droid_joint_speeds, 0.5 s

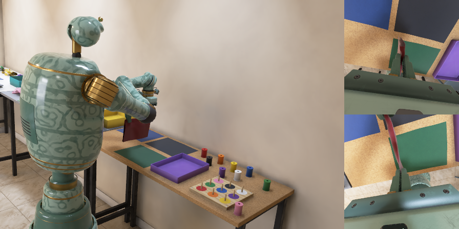R joints 67 -10 -72 87 97 -136 128, 414 121 169, 21 2 -98, 9 -100 0, 2. L joints 68 20 -55 81 111 -137 -75, 541 135 169, 0 -1 -100, 10 -99 1, 8. Torso joints 349. Base. Camera -580 -1439 754, 61 74 -28, 78 -62 8

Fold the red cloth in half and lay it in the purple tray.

[0.00, -0.01, 0.00, -0.02, -0.01, 0.00, -0.01, 0.96, -0.01, 0.01, 0.01, 0.00, 0.00, 0.00, -0.01, 0.96, 0.000, 0.069, -0.262, 0.001]
